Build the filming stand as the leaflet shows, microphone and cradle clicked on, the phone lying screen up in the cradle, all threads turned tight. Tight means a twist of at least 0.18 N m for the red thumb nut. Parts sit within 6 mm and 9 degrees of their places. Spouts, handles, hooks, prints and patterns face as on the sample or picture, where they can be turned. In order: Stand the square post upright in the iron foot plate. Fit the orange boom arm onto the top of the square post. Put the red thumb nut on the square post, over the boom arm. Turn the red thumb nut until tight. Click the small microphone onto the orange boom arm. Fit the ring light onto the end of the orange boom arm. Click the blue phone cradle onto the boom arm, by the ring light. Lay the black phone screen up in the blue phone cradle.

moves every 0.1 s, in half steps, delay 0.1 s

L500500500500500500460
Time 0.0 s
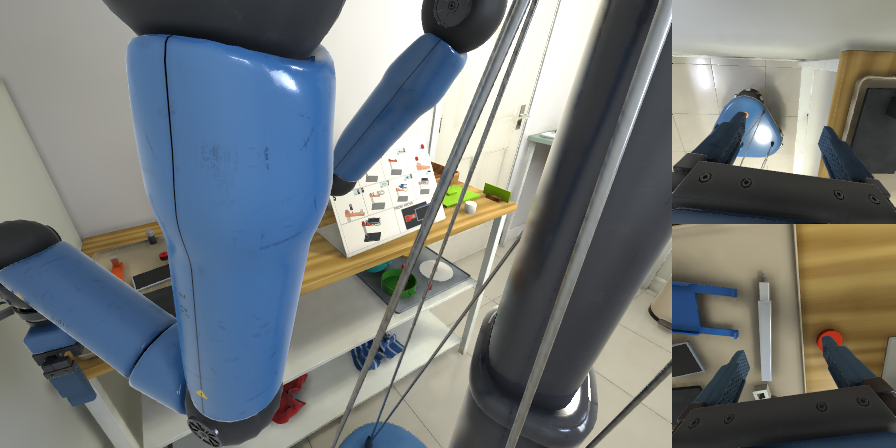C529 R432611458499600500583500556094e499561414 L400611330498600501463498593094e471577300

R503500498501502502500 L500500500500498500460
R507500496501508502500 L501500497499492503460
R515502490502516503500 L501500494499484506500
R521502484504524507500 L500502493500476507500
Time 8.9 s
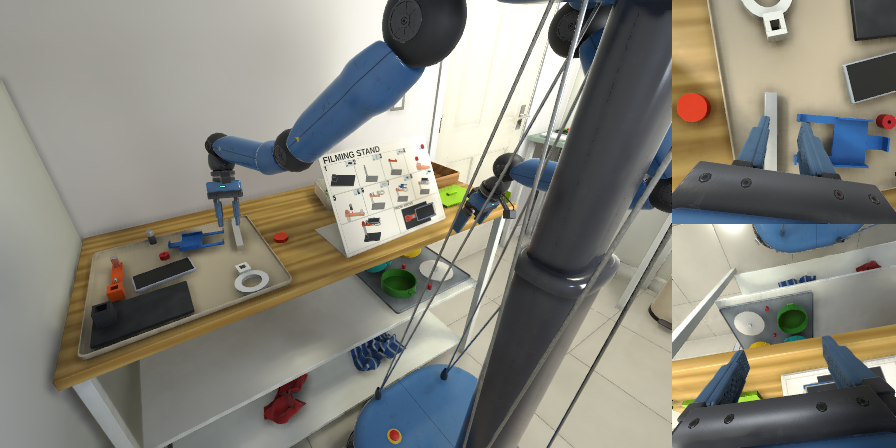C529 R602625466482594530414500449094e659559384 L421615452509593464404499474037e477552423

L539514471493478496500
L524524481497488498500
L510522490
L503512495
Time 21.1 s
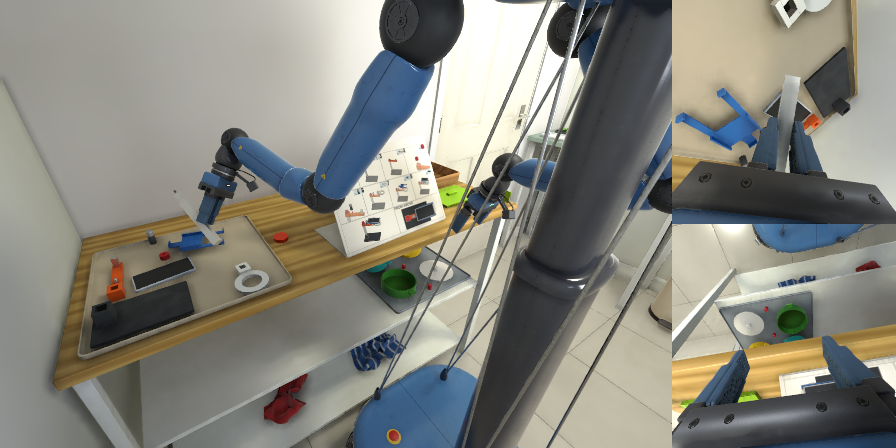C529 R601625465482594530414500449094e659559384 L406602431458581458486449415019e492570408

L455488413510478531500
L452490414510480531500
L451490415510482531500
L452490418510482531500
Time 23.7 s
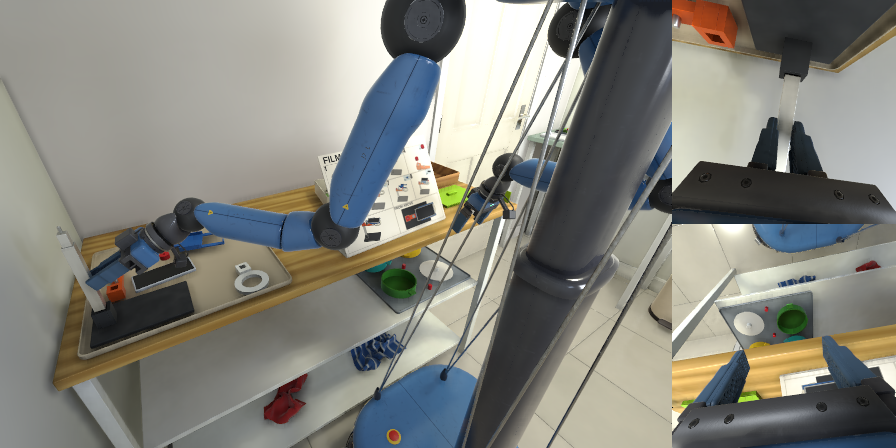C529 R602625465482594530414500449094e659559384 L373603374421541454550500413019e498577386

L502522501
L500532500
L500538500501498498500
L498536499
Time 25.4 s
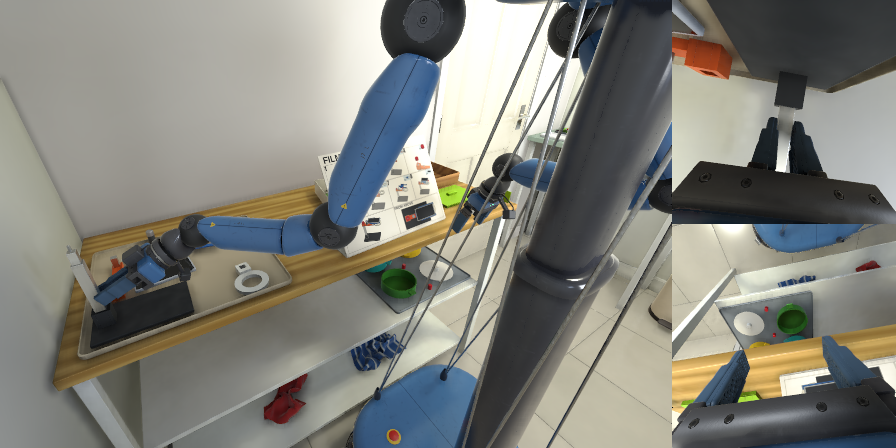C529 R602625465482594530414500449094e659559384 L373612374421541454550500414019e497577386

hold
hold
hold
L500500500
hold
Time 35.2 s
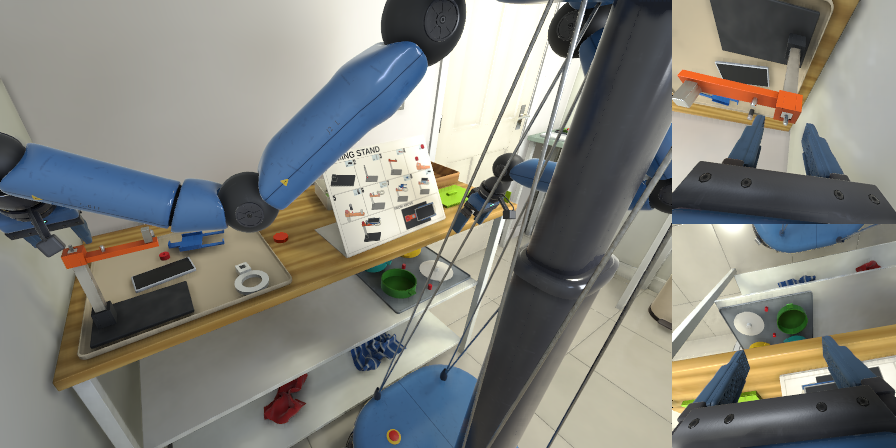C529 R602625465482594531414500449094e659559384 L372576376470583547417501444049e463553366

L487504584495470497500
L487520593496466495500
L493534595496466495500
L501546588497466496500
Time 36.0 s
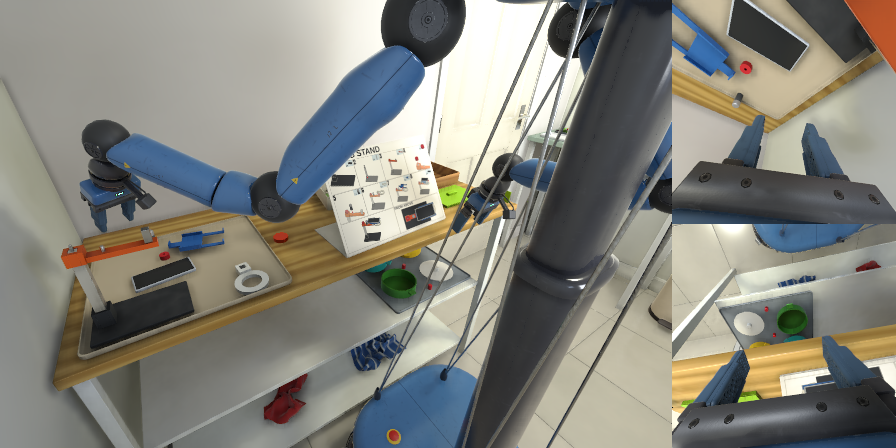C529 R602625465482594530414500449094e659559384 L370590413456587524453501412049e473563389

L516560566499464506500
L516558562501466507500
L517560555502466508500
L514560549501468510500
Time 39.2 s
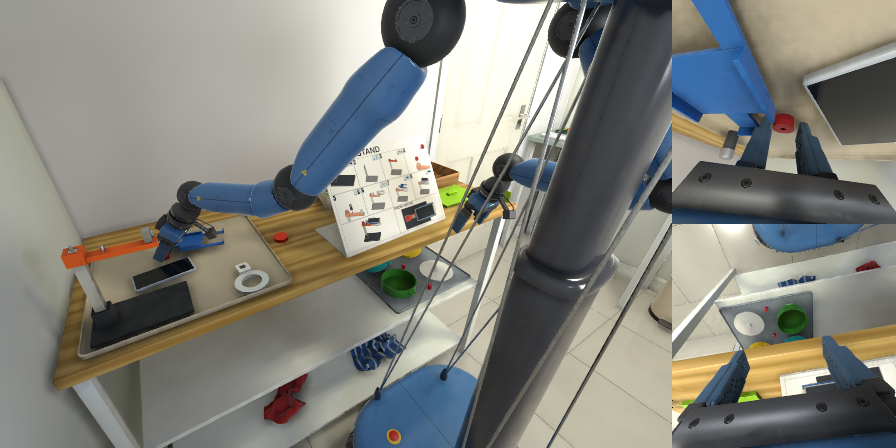C529 R602625465482594530414500449094e659559384 L372629436441581502496500400033e477563402

hold
L501500498500500500492
hold
L500498500500500500492
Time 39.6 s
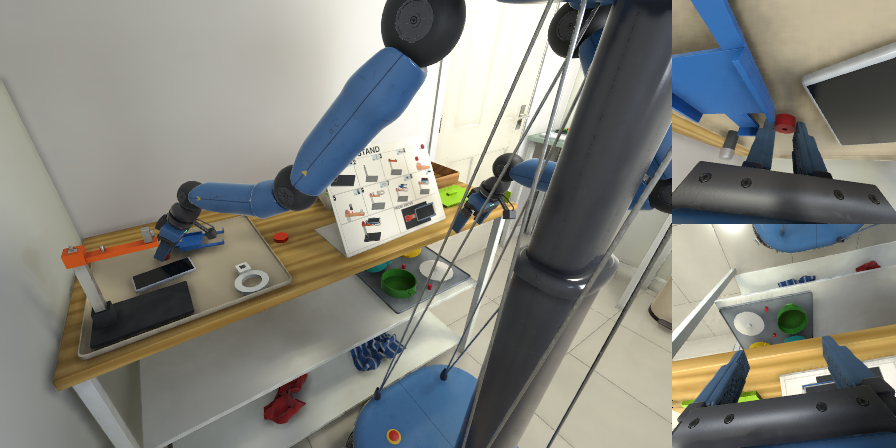C529 R602625465482594530414500449094e659559384 L372629435441581503496500400025e478564402

L500492500
L500482500
L499464493500498500500
L500440484
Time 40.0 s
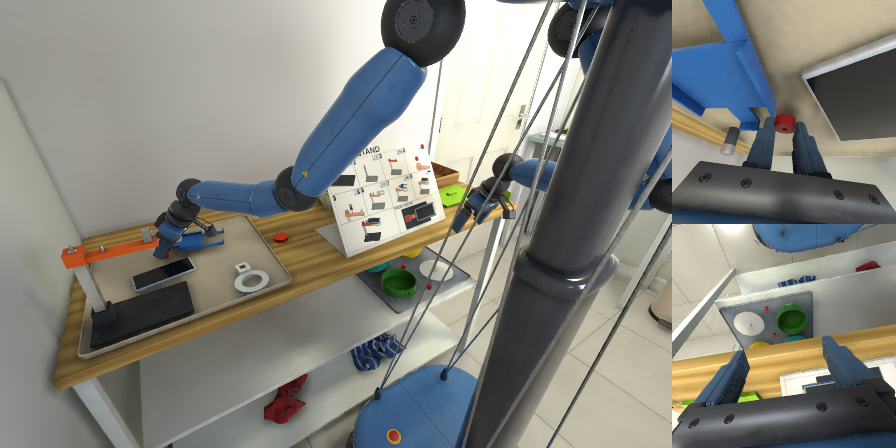C529 R602625465482594530414500449094e659559384 L372625435441581502496500400025e479564402

L500424470501496498500
L501418453499494497500
L500420438499492497500
L500426427501490498500
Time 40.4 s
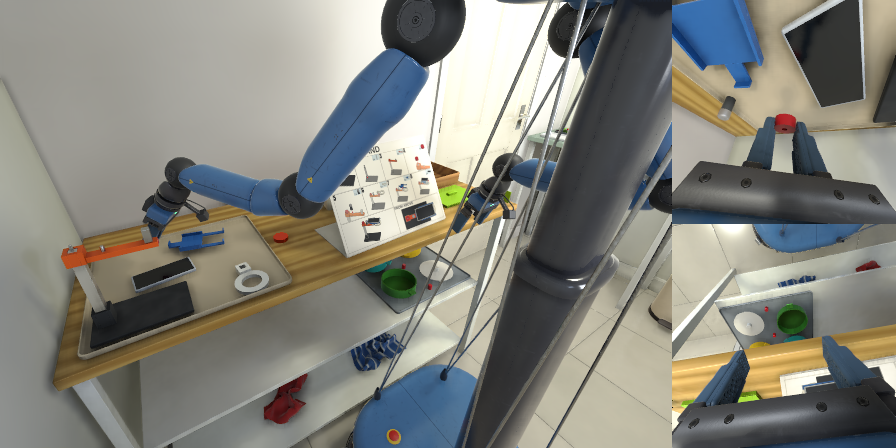C529 R602625465482594530414500449094e659559384 L372608426442582500500500400025e481567398

L500428422501490498500
L501428425499488497500
L500428427499488497500
L501426428498488499500
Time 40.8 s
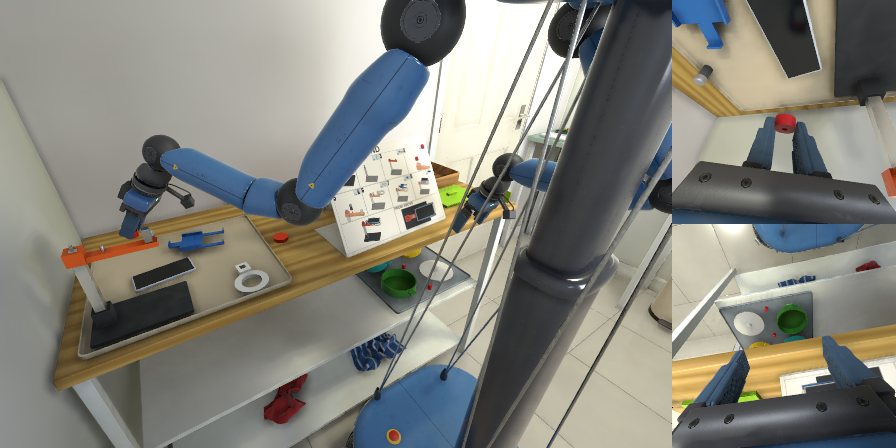C529 R602625465482594530414500449094e659559384 L372592409444583496508501400025e479567392

L502426426498486499500
L501426425498484499500
L498434421497486501500
L496444413498486503500
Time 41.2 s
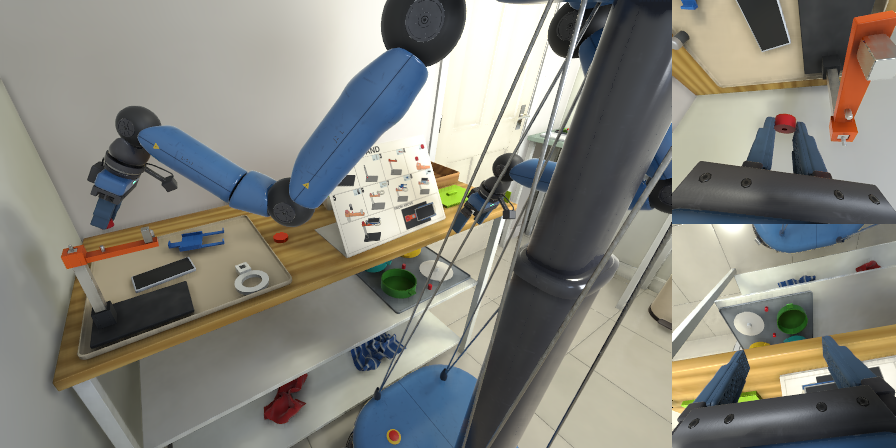C529 R602625465482594530414500449094e659559384 L373578395444583490517500402025e476565389

L494462412498488503500
L491482417500490504500
L491502438500492504500
L494514465
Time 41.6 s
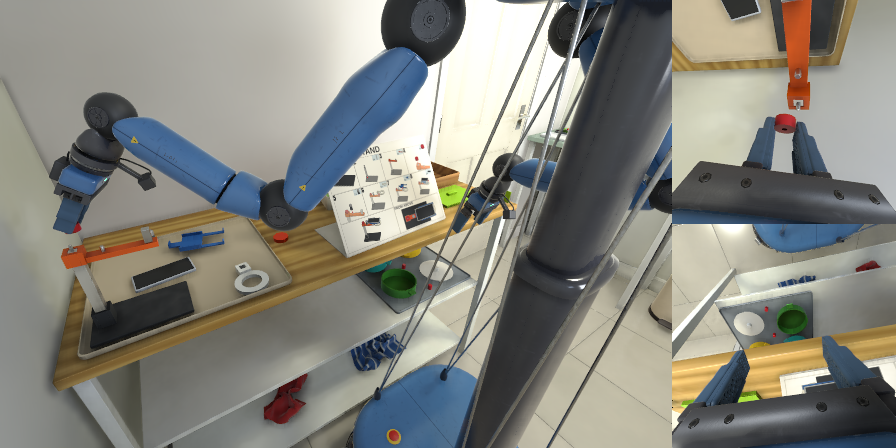C529 R602625465482594530414500449094e659559384 L371572375443581485526500403025e474564382

L497514485
hold
hold
hold
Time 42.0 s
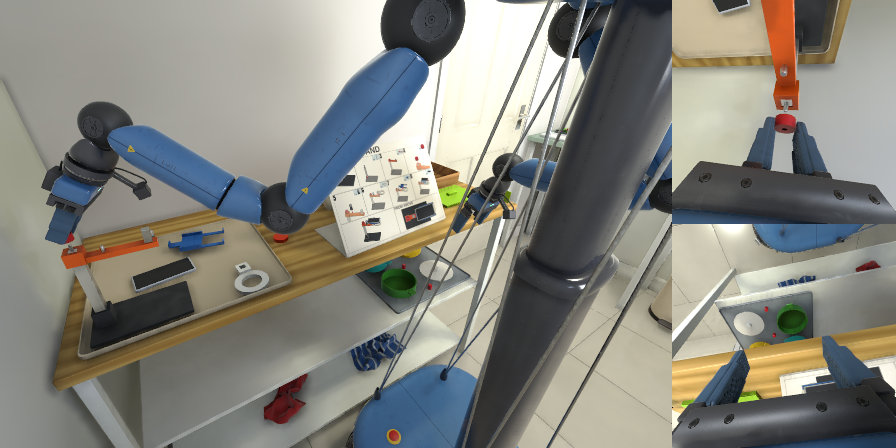C529 R602625466482594530414500449094e659559384 L370574373443580484527500404025e474565381

L500500500
L500504500
L499512502
L499516502499500502500
L502516501
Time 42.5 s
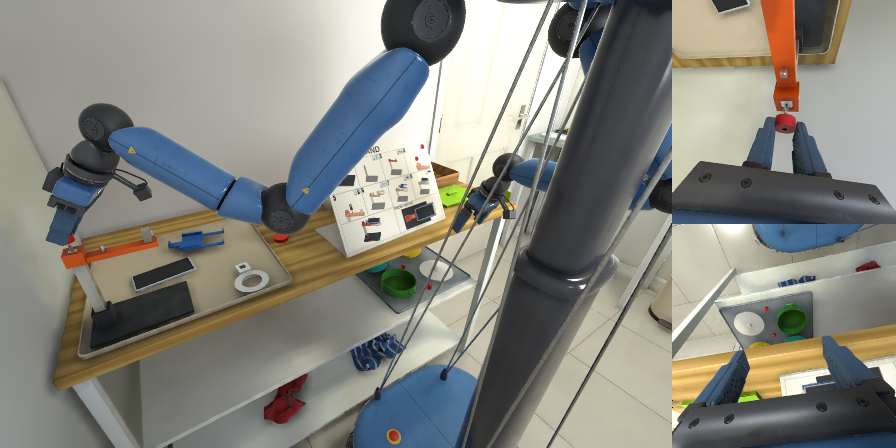C529 R602625465482594530414500449094e659559384 L370575373443580484527500404025e475565381

L502516501
L500516500
L500512500
hold
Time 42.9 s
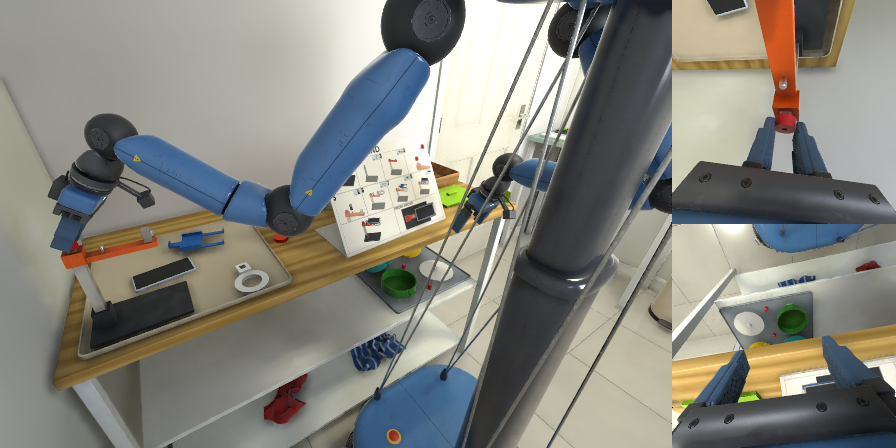C529 R602625465482594530414500449094e659559384 L370578373442580484527500404025e476566381

hold
L498504499500500500515
hold
hold
hold
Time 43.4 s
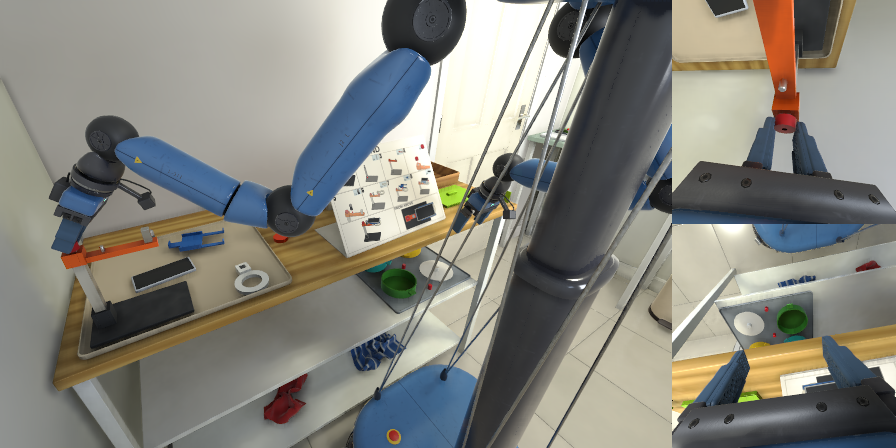C529 R602625465482594530414500449094e659559384 L371579373442580484527500404036e477566381

hold
L500498500
L503490502
L508480502502498501500
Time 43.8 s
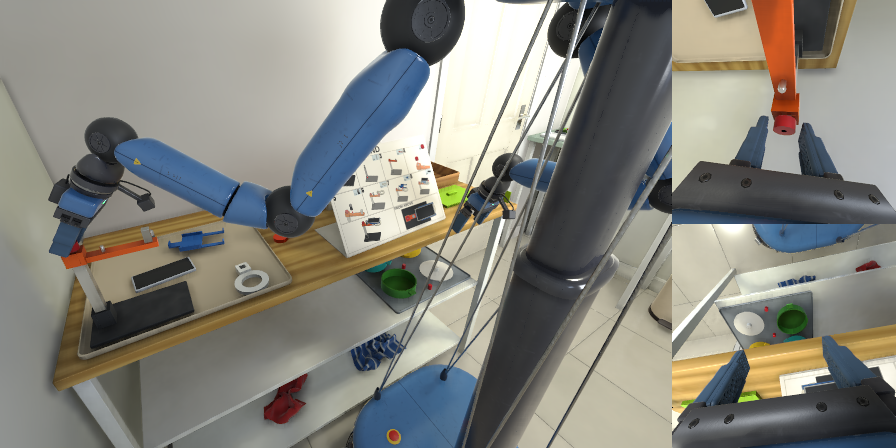C529 R602625465482594530414500449094e659559384 L370579373442580484527500404040e476566381

L511468504504494500500
L513458505512486500500
L509456505521476500500
L503466502528464499500
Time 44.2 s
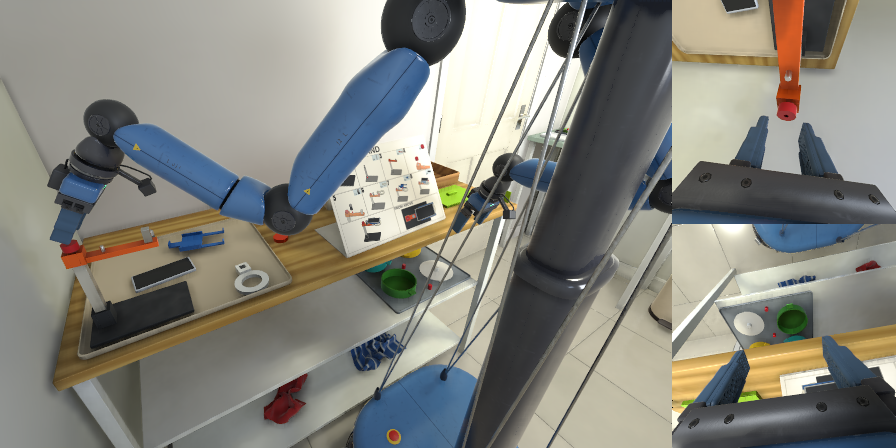C529 R602625465482594530414500449094e659559384 L373572374443581485534506406040e475565381

L499480502533456498500
L493490501533454498500
L491496500533454498500
L491498500533452498500
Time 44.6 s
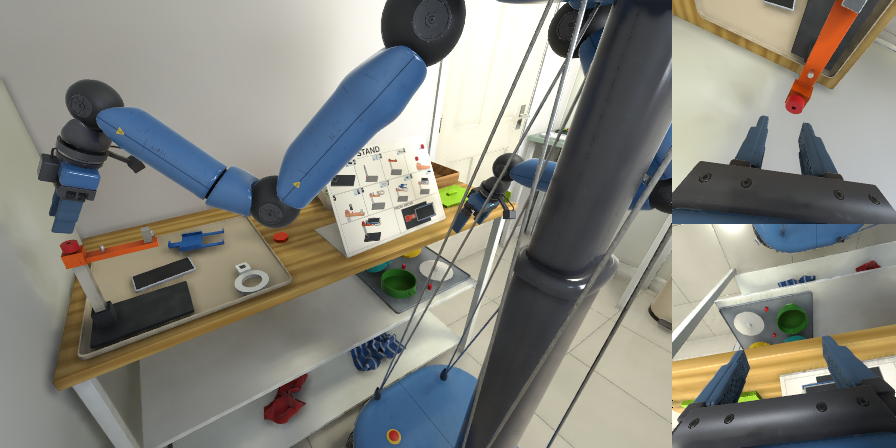C529 R602625465482594530414500449094e659559384 L372568375450585487565528430040e469560381

L492498498531450497500
L494500499531450494500
L496500500531450494500
L497500501528448495500
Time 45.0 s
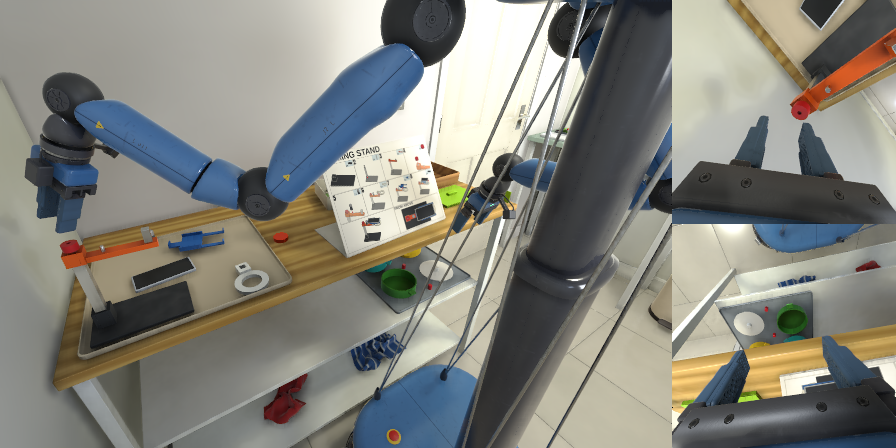C529 R602625465482594530414500449094e659559384 L370568374456589490585537462040e465557380

L500500500526448494500
L500502500526448494500
L500502500525448491500
L502504501524448490500
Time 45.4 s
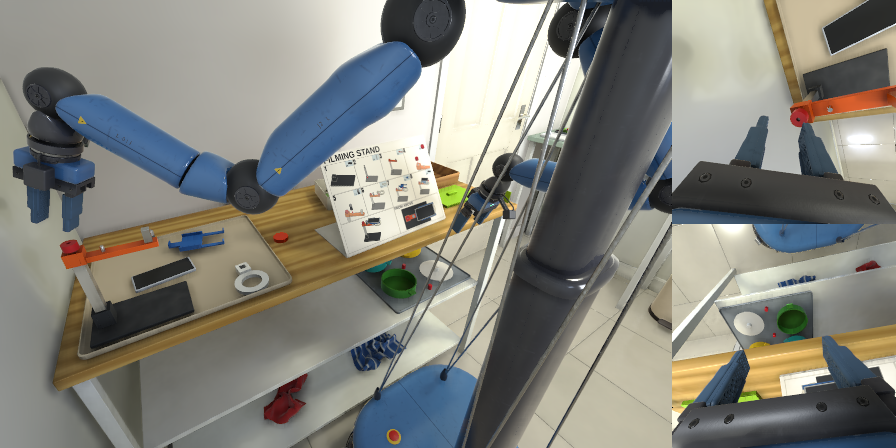C529 R602625465482594530414500449094e659559384 L370568374466594493593535512040e460552379

L503504499522446489500
L503506499518446487500
L503506499518446485500
L505510498516446484500
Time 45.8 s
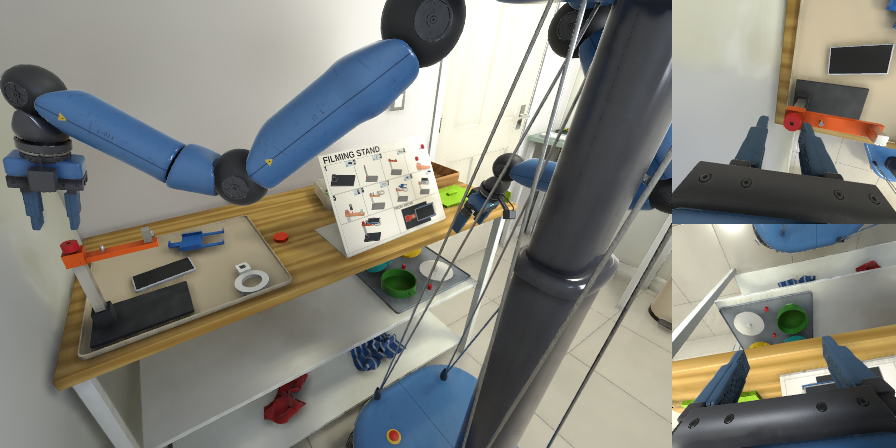C529 R602625465482594530414500449094e659559384 L371570374477597496582521553040e456546378

L506512497512448482500
L504514497511450481500
L504514497508454482500
L505514498506460485500
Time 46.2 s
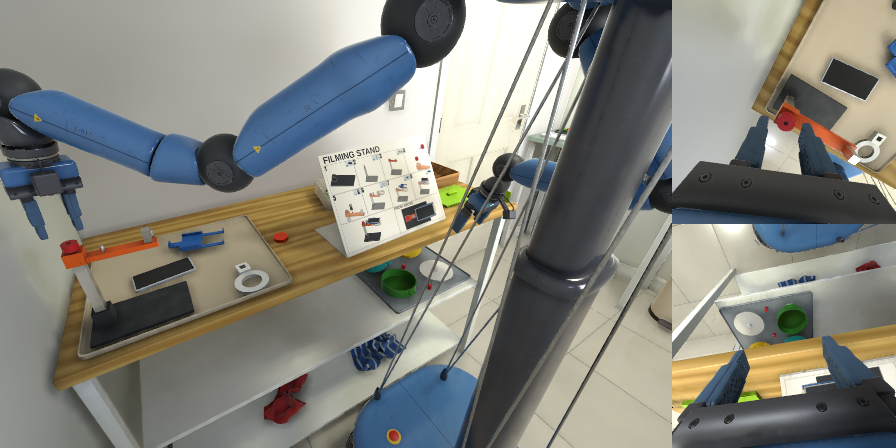C529 R602625465482594530414500449094e659559384 L371572374491600498561507579040e453541377

L503514499504472489500
L500512500502484492500
L502510501500492496500
hold
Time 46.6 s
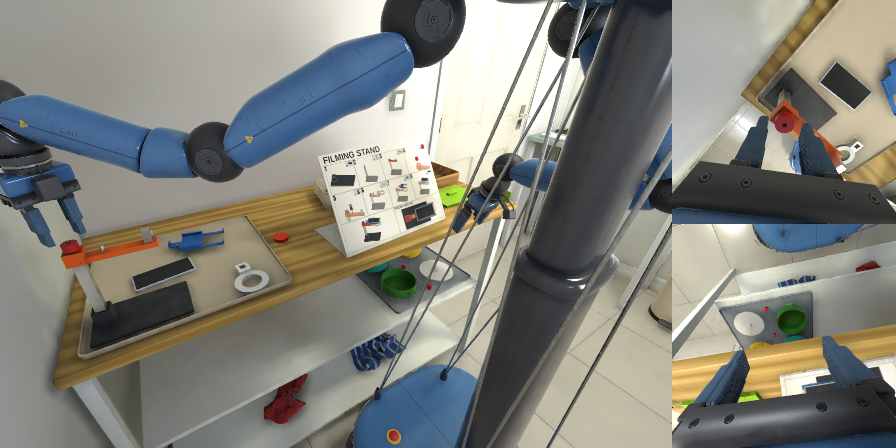C529 R602625465482594530414500449094e659559384 L372576374500600499546501589040e450536377

hold
hold
L500508500501500503500
L498518499
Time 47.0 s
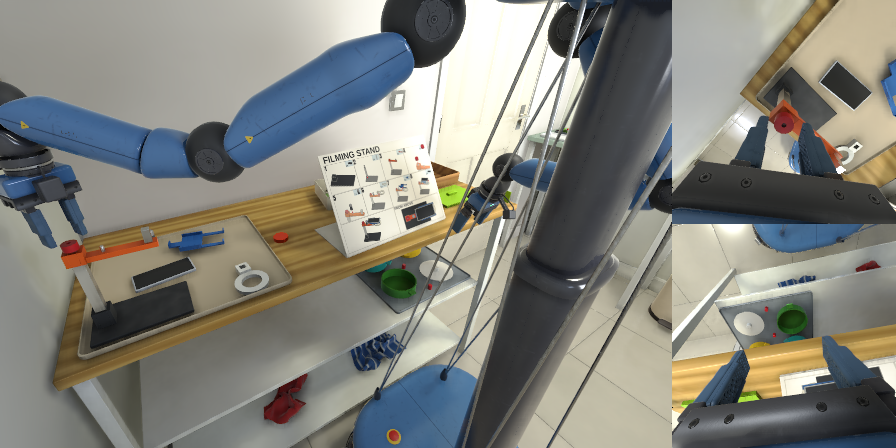C529 R602625465482594530414500449094e659559384 L372577374499600499545501589040e450537377

L498524499
L500522500
L502514501
hold
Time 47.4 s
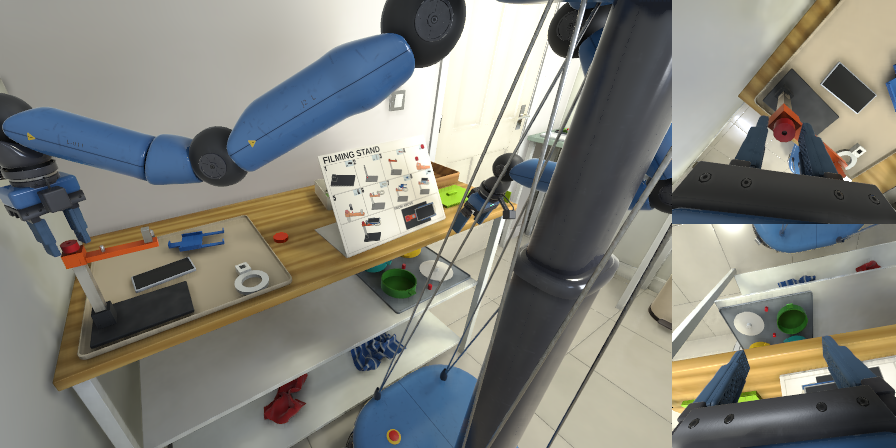C529 R602625465482594530414500449094e659559384 L372581374499600500545501589040e451538377

hold
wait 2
L500500500500500500460
hold
hold
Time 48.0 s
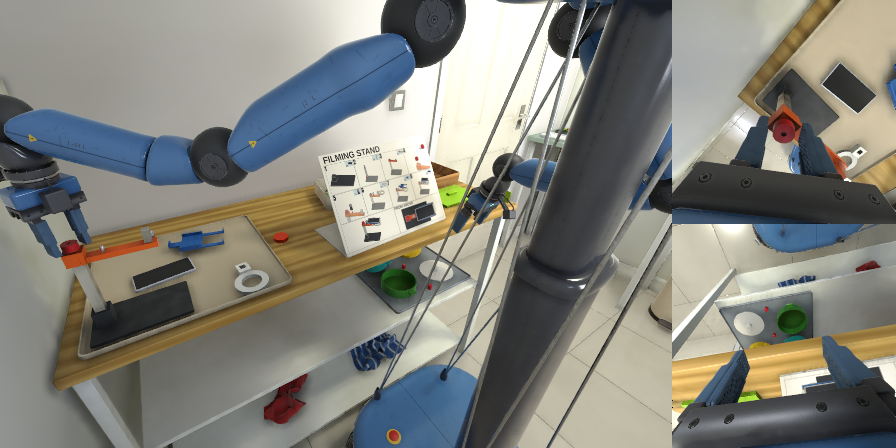C529 R602625465482594530414500449094e659559384 L372581374499600500545501589031e451539377

hold
hold
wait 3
L500500500500504500500
L500500500500522500500
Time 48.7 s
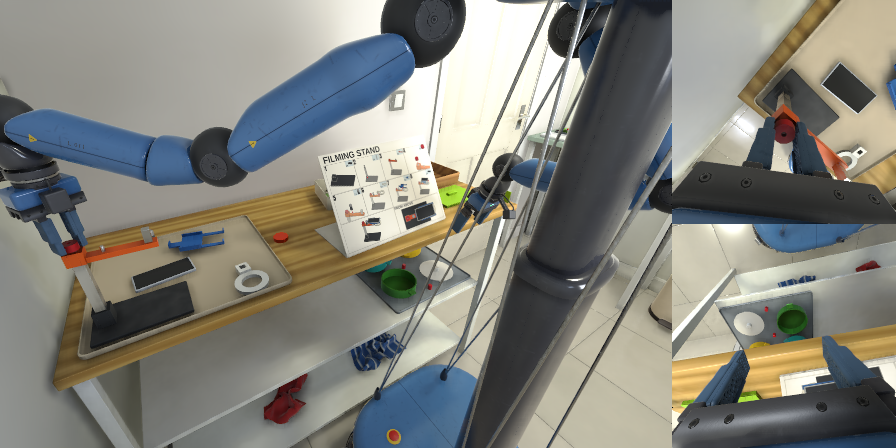C529 R602625465482594530414500449094e659559384 L372581374499600500546501589025e451538377

L500500500500548500500
L500500500500574500500
L500500500501592498500
L500500500501600498500
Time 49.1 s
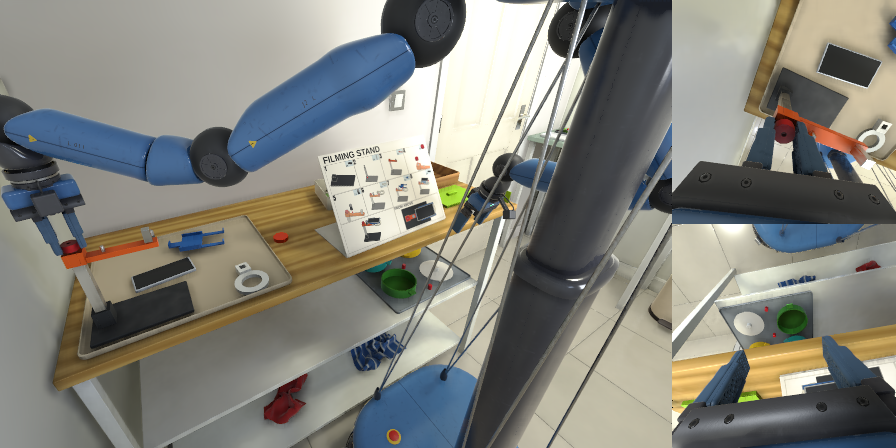C529 R602625465482594530414500449094e659559384 L372581374499600500578501562025e451538377

L500500500500602500500
L502500501500602500500
L502500501498602499500
L500500500499602497500
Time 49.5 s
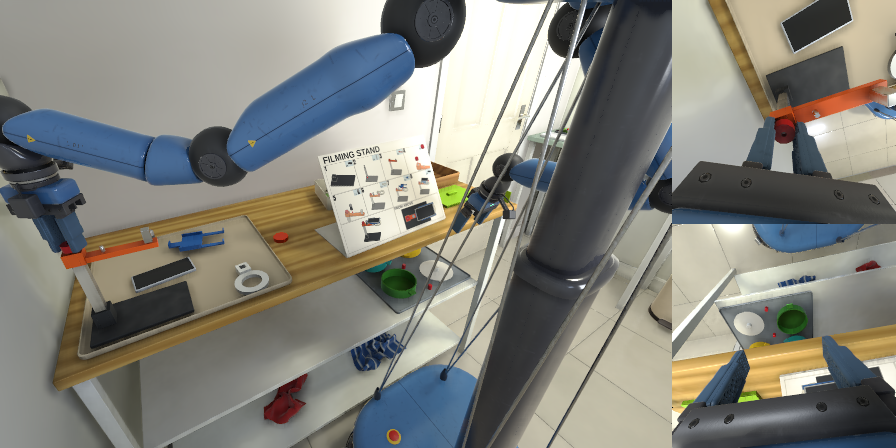C529 R602625465482594530414500449094e659559384 L372581374499600500599501490025e451538377

L500500500499602497500
L503500499499602497500
L503500499498602499500
L503500499499602497500
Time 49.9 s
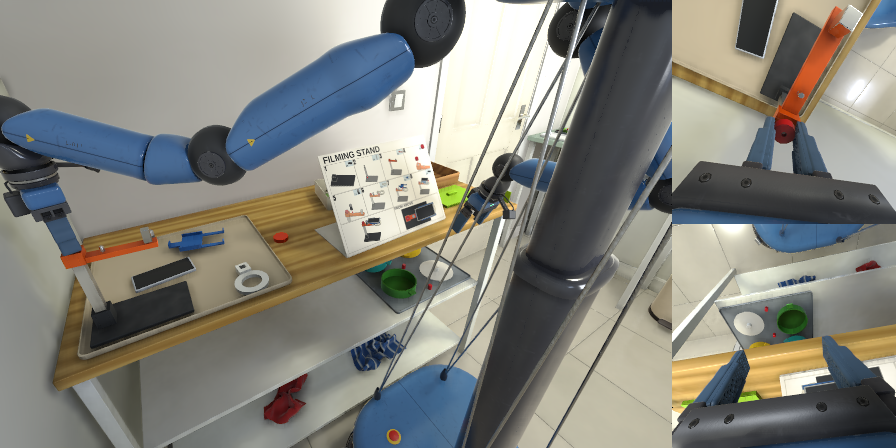C529 R602625465482594530414500449094e659559384 L372581374500600500557500418025e451538377

L503500499499602497500
L503500499499602497500
L500500500498602499500
L500500500498602499500
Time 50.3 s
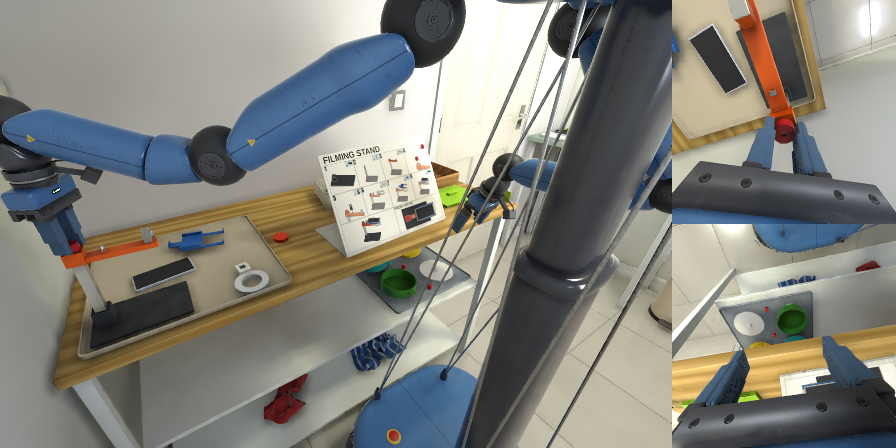C529 R602625465482594530414500449094e659559384 L372581374500600500493500400025e451538377

L501500498498602499500
L501500498498602499500
L500500500498602499500
L500500500498602499500
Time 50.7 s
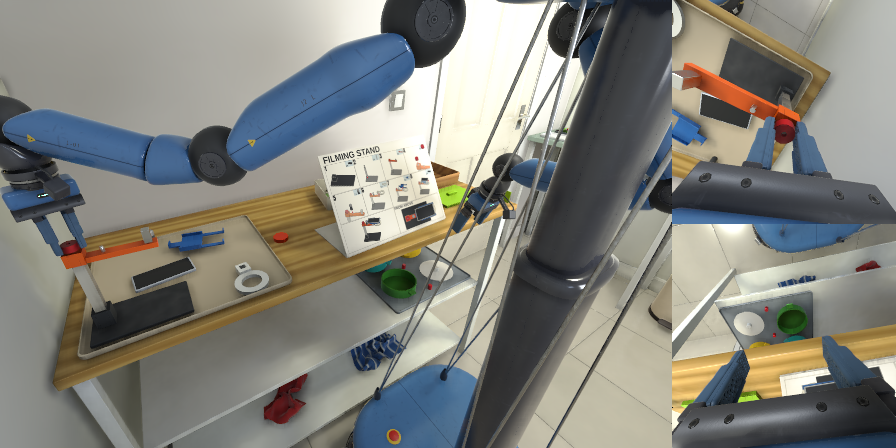C529 R602625465482594530414500449094e659559384 L372581374499600499419499441025e451538377

L500500500498602499500
L501500498498602499500
L500500500498600499500
L500500500498584499500
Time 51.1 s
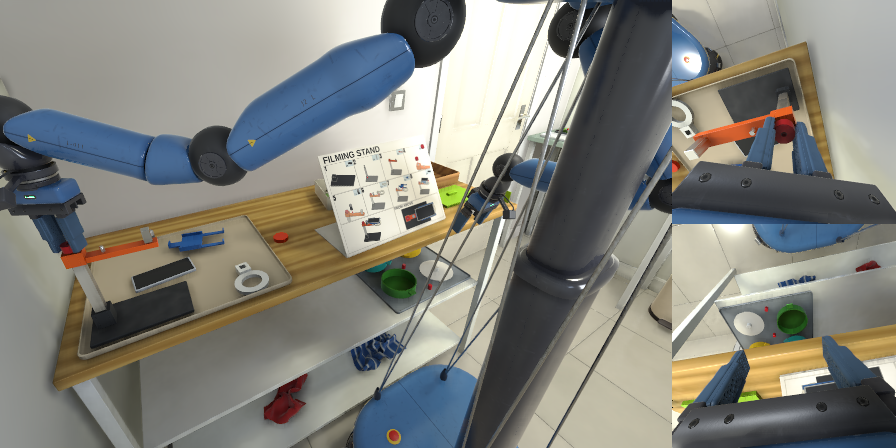C529 R602625465482594530414500449094e659559384 L372581374499600499401499514025e451538377

L500500500498562499500
L501500498500534500500
hold
hold
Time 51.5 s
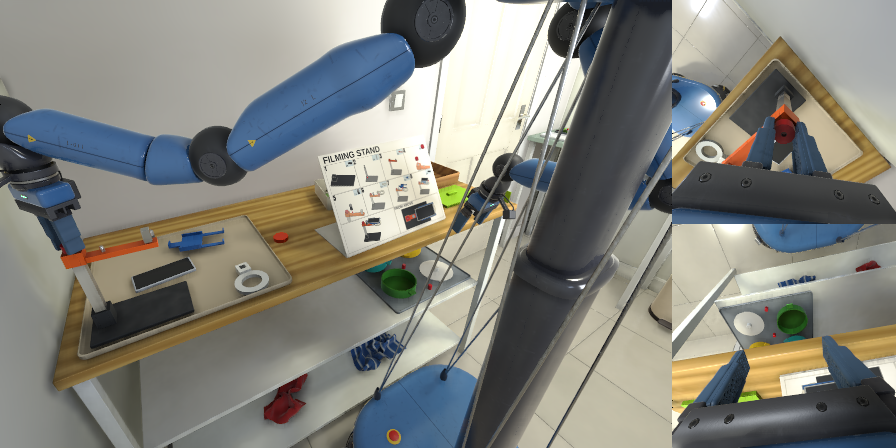C529 R602625465482594530414500449094e659559384 L372581374499600500409499542025e451538377

hold
L500500500497500501510
L500500500497500501508
hold
hold
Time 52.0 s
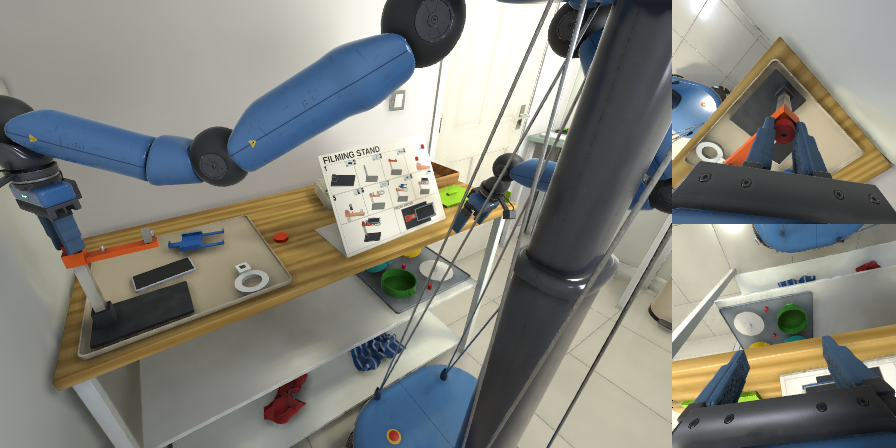C529 R602625465482594530414500449094e659559384 L372581374499600499409499542025e451538377

hold
L500500500500500500500
L500498500500488500500
L500498500500466500500
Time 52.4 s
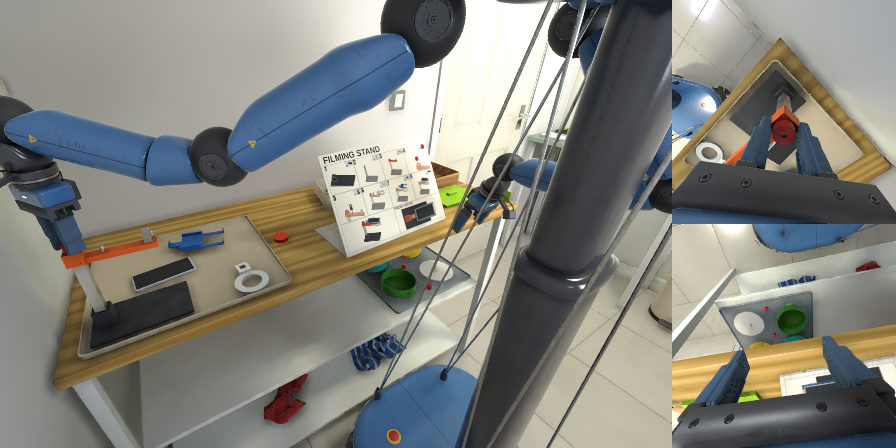C529 R602625465482594530414500449094e659559384 L372581374499600499409500541033e451538377

L502498501500440500500
L502500501500416500500
L500500500500404500500
L500498500502402501500
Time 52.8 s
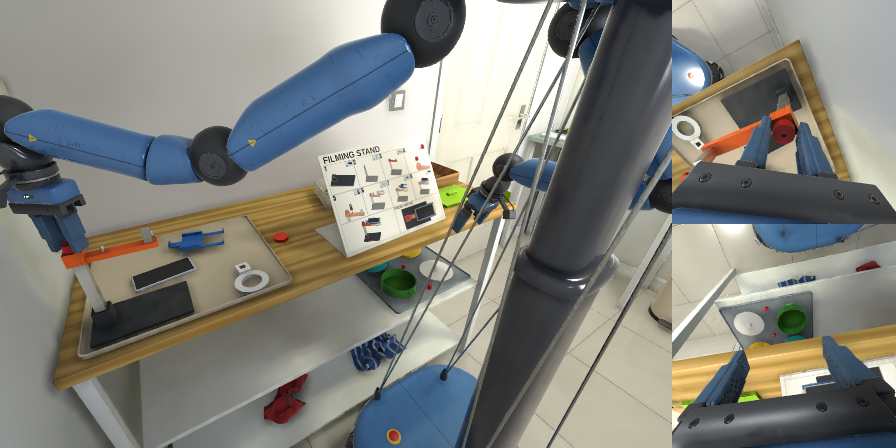C529 R602625465482594530414500449094e659559384 L372581374500600499400500491033e450538377

L500500500502400501500
L500500500500400500500
L500498500500400500500
L502500501500400500500
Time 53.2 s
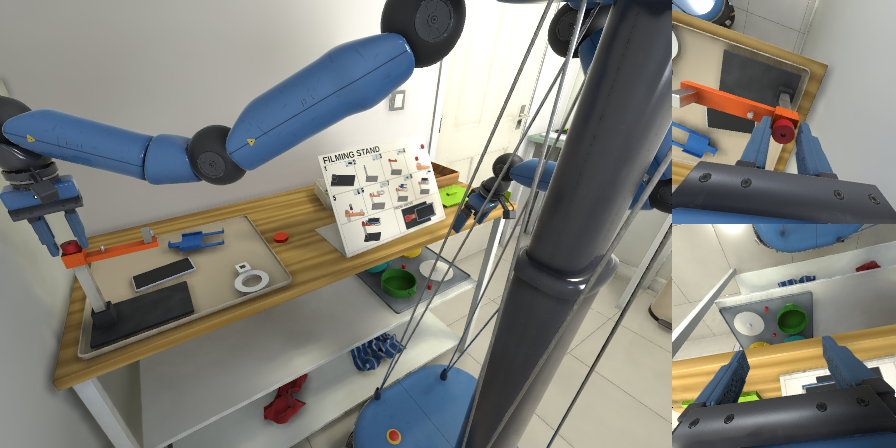C529 R602625465482594530414500449094e659559384 L372581374500600499433499426033e450537377

L502500501500400500500
L500500500499400502500
L500500500501400503500
L500500500502400501500
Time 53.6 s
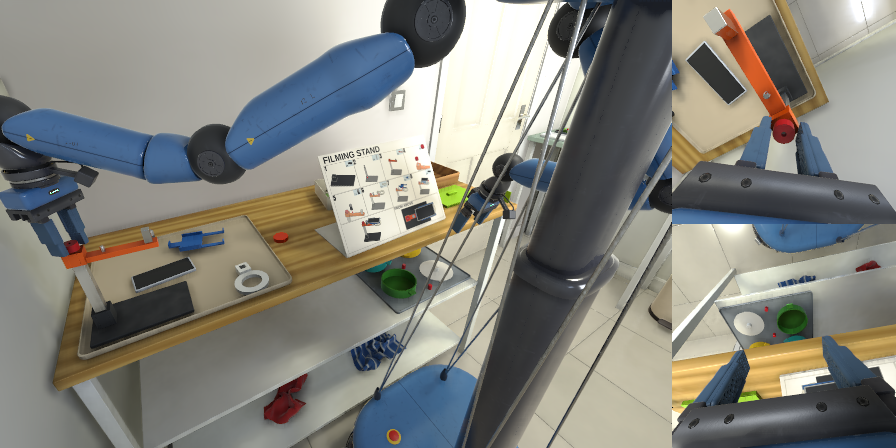C529 R602625465482594530414500449094e659559384 L372581374500600499503499400033e450538377

L500500500502400501500
L500498500500400500500
L500500500500400500500
L500498500502400501500
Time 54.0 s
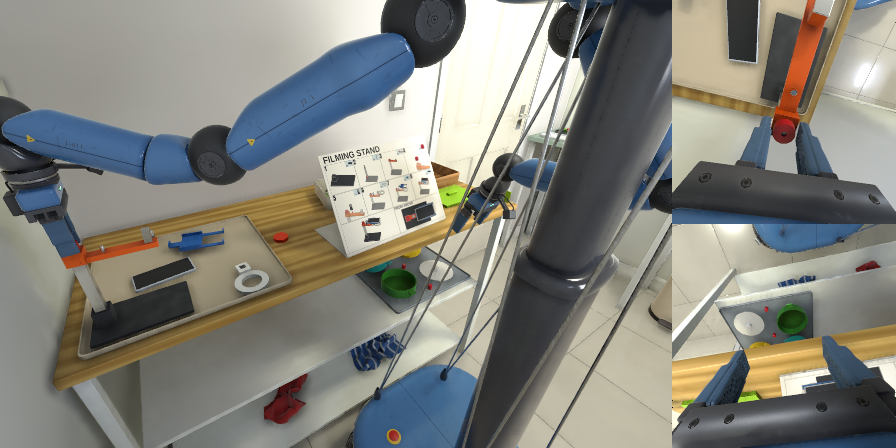C529 R602625465482594530414500449094e659559384 L372581374500600500564500423033e450537377

L502500501502400501500
L500500500500400500500
L500500500500400500500
L500498500501400503500
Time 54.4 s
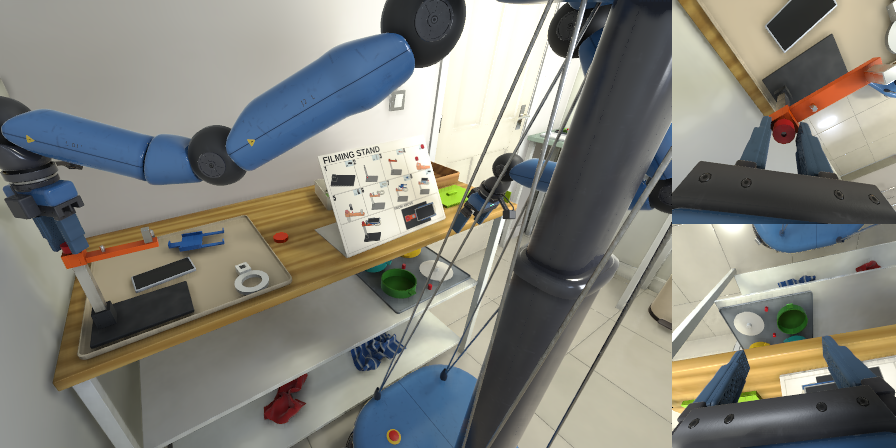C529 R602625465482594530414500449094e659559384 L372581374500600500600500498033e450538377

L500500500501400503500
L500500500500400500500
L500498500500400500500
L500498500502400501500
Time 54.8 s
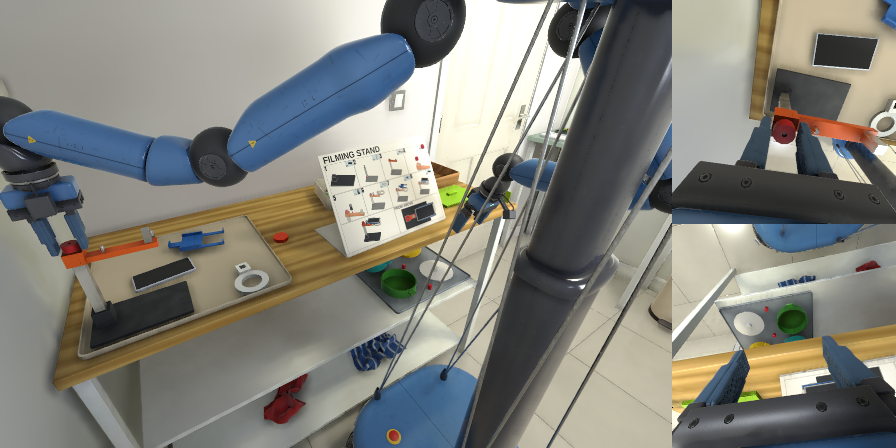C529 R602625465482594530414500449094e659559384 L372581374499600500574501567033e451538377

L500500500502410501500
L500500500500428500500
L500498500500454500500
L500498500500480500500
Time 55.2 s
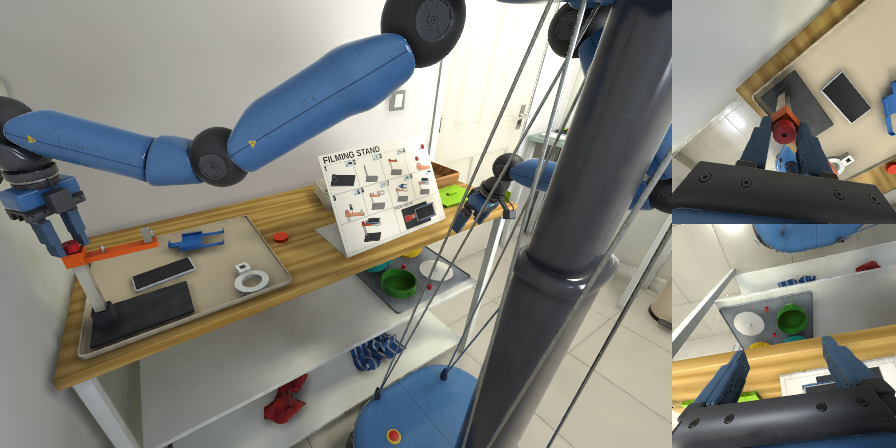C529 R602625465482594530414500449094e659559384 L372581374499600500523500597033e451538377

hold
hold
L500500500500502500466
hold
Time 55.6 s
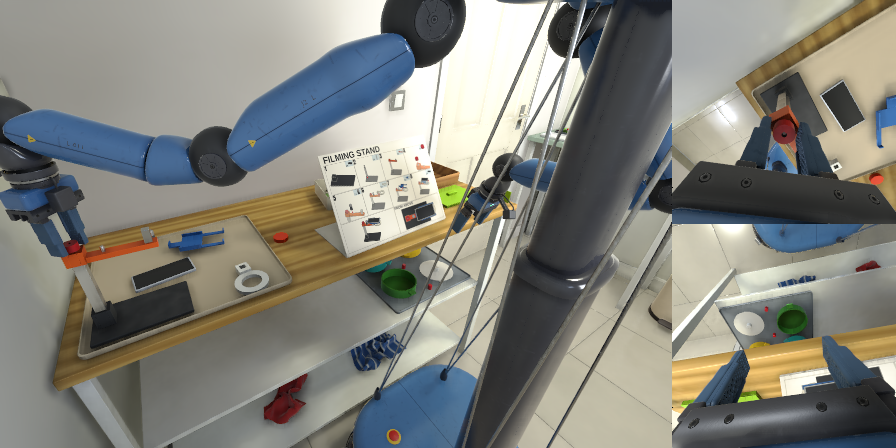C529 R602625465482594530414500449094e659559384 L372581374499600500518500598033e451538377

hold
hold
L500498500500502500500
L502498501500522500500
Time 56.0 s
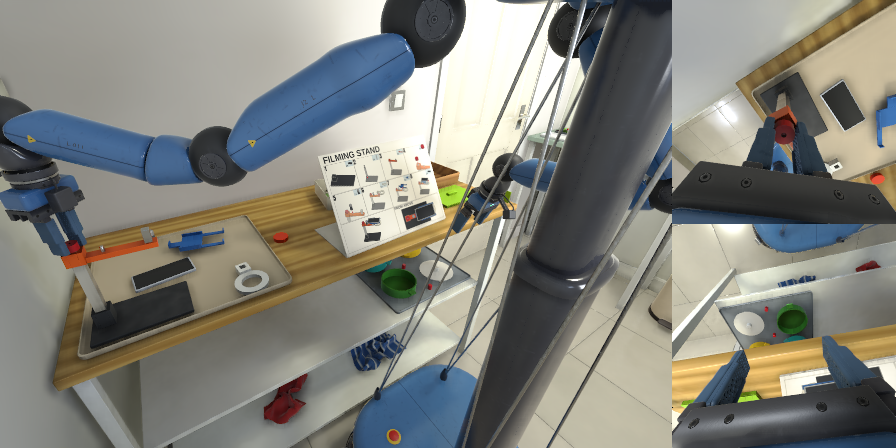C529 R602625465482594530414500449094e659559384 L372581374499600500519500598025e451538377

L503498499500548500500
L500498500500572500500
L500498500500590500500
L502498501500598500500
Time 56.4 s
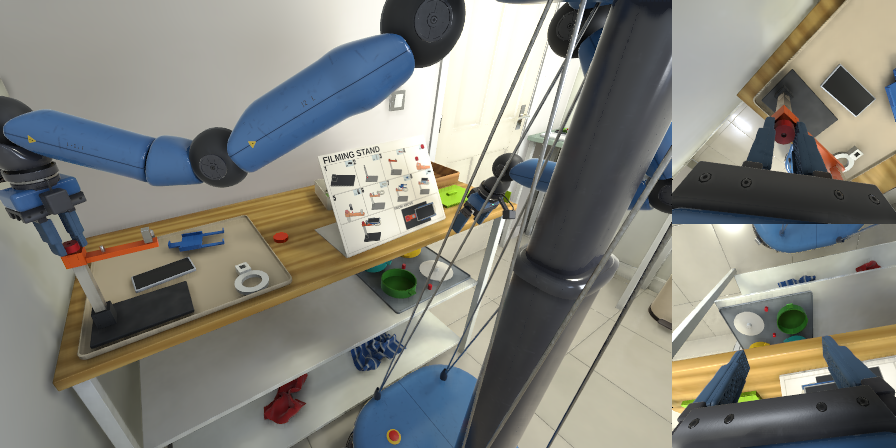C529 R602625465482594530414500449094e659559384 L372581374499600500557500582025e451538377

L502498501500600500500
L500498500498600499500
L500498500498600499500
L501498498500600500500
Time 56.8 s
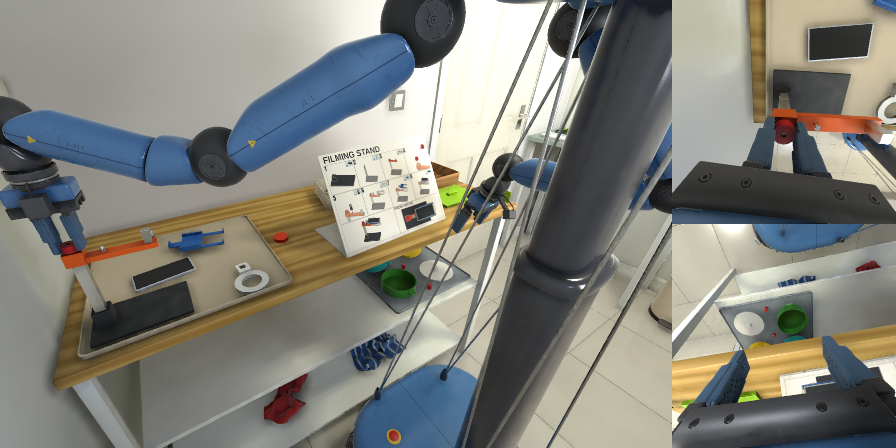C529 R602625465482594530414500449094e659559384 L372581374499600500598501521025e451538377

L501498498500600500500
L502498501498600499500
L502498501498600499500
L500498500498600499500
